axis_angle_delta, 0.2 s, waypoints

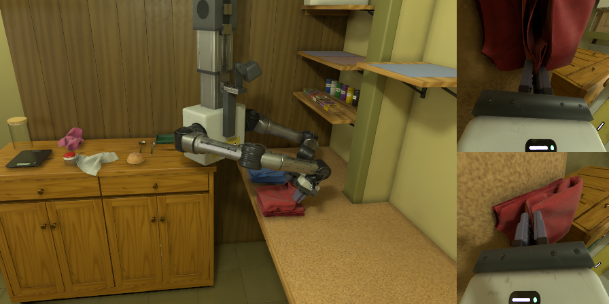R 537 15 94, -36 -40 -84, -51 -68 54, 8. L 424 107 93, -13 -57 -81, -60 -60 52, 7. Base. Camera 1243 -1177 891, -64 66 -39, 71 70 2

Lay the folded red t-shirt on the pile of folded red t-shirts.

right position: 0.0 0.1 -0.5; rotation: -0.88 0.48 -0.01 1.3; gripper: 0.7
left position: 0.1 0.1 -0.4; rotation: -0.83 0.55 0.01 1.4; gripper: 0.7
base: 0.0 0.0 0.0
